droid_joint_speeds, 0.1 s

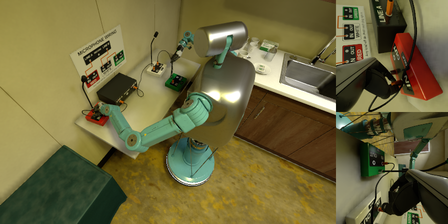R joints 29 58 -11 75 113 -87 -133, 478 -401 132, 56 32 -76, -41 91 8, 23, tips 15 20 124, 15 73 126, 6 44 74. L joints 51 38 -55 76 16 -33 -15, 679 312 66, 59 50 -64, -65 76 -1, 1, tips 14 -36 123, 16 -58 125, 7 -44 63. Torso joints 315. Base. Camera -10 675 960, 25 -55 -80, -88 -47 6

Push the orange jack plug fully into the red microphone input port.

[0.02, -0.01, -0.01, -0.01, -0.01, 0.00, 0.00, 0.76, 0.000, 0.000, 0.000, 0.000, 0.000, 0.000, 0.000, 0.000, 0.000, -0.02, -0.04, 0.00, -0.09, -0.03, 0.06, 0.00, 1.00, 0.000, 0.000, 0.000, 0.000, 0.000, 0.000, 0.000, 0.000, 0.000, 0.000, 0.000, 0.000, 0.00]
